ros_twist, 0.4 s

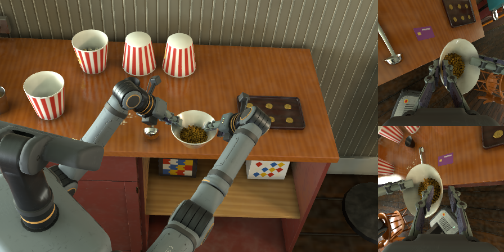R 667 94 1068, 11 64 -76, 59 -66 -47, 35. L 604 206 1063, 61 -22 -76, 31 -82 49, 7. Camera -90 -485 2125, 50 45 -74, 71 -70 4

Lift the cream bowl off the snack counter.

right_twist: {linear: {x: 0.001, y: 0.003, z: -0.005}, angular: {x: -0.02, y: -0.01, z: 0.00}}
right_gripper: {position: 0.035}
left_twist: {linear: {x: 0.000, y: 0.000, z: 0.000}, angular: {x: 0.00, y: 0.00, z: 0.00}}
left_gripper: {position: 0.000}
